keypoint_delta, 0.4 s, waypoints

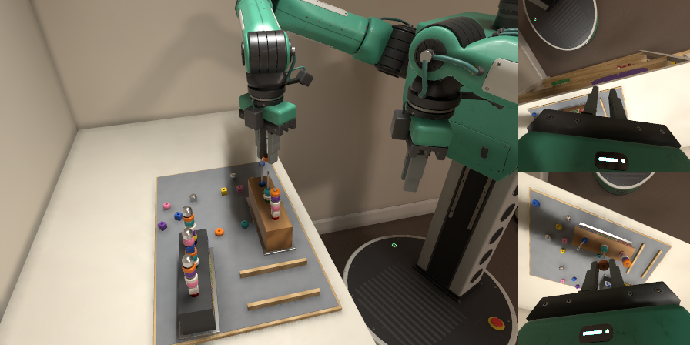R 7 389 622, 0 100 0, 69 0 -72, 21. L 238 347 469, -1 100 0, -22 0 -98, 20. Camera 587, -2 57 82, 100 3 0

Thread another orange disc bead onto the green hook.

R501509500503500495496500503 L500500500500500500500500500
